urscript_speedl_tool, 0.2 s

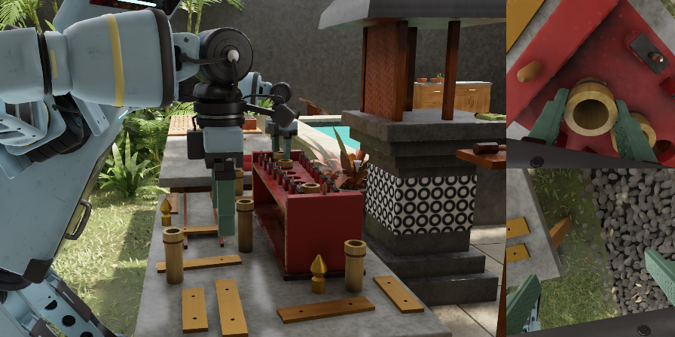R -43 203 645, 0 100 0, 14 0 -99, 110. L 91 312 1604, 1 100 -1, 61 -1 -79, 45. Base. Camera 506, 0 22 98, 100 1 0

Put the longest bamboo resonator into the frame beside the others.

speedl(in_tool([0.000, 0.000, 0.000, 0.00, 0.00, 0.00]), a=5) # right
rq_move(0) # right
speedl(in_tool([0.000, -0.001, 0.057, 0.00, 0.00, 0.00]), a=5) # left
rq_move(172) # left
set_base([0.000, 0.000, 0.00])
